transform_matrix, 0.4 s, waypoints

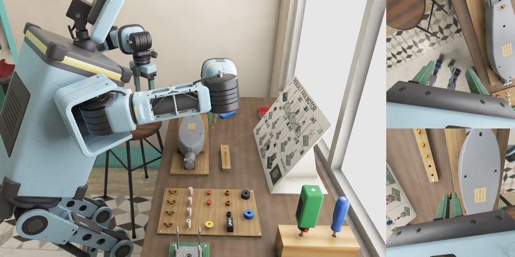R 532 -155 107, -2 -1 -100, -83 56 1, 8. L 371 99 185, 0 0 -100, 24 -97 0, 75. Base. Camera -176 -1043 716, 50 71 -49, 82 -57 0
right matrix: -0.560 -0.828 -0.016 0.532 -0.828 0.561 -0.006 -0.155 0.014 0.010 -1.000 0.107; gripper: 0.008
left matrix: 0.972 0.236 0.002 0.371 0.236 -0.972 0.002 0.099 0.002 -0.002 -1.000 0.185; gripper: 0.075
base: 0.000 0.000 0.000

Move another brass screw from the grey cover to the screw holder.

right matrix: -0.593 -0.805 -0.014 0.529 -0.805 0.593 -0.004 -0.230 0.011 0.009 -1.000 0.064; gripper: 0.000
left matrix: 0.972 0.236 0.002 0.371 0.236 -0.972 0.003 0.099 0.003 -0.002 -1.000 0.186
